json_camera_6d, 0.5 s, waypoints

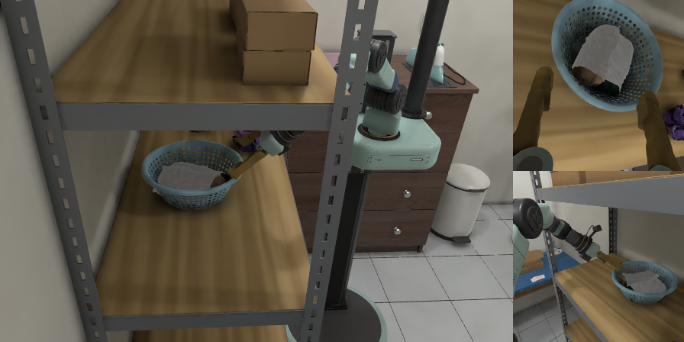R -40 -35 1032, -74 41 54, 14 -68 72, 100. Camera 673, 4 -85 -53
{"arm": {"position": [-0.040, -0.035, 1.032], "rotation": [-0.660, -0.603, -0.448, 0.139, -0.684, 0.716], "gripper": 0.100}}

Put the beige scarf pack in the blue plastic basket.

{"arm": {"position": [-0.022, -0.038, 1.026], "rotation": [-0.670, -0.593, -0.446, 0.131, -0.686, 0.716], "gripper": 0.100}}
